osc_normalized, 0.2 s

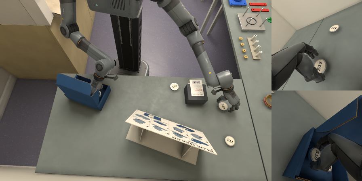R 489 -27 54, -3 -17 -98, 96 -28 1, 49, tips 16 14 123, 26 79 124, 6 80 125, -15 73 121. L 355 766 37, 2 3 -100, -47 -88 -3, 68, tips 17 -6 124, 28 -90 125, 6 -90 125, -17 -91 121. Base. Camera 826 331 1020, -40 -12 -91, -26 97 -1

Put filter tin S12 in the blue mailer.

[-0.003, -0.001, -0.131, 0.000, 0.000, 0.000, 0.28, 0.004, 0.006, 0.005, 0.000, 0.000, 0.000, 0.000, 0.000, 0.000, 0.000, 0.000, 0.000, -0.005, -0.001, -0.070, 0.000, 0.000, 0.000, -0.45, 0.000, 0.047, 0.000, 0.000, -0.010, 0.000, 0.000, -0.012, 0.000, 0.000, 0.000, 0.000, 0.000, 0.000, 0.000]
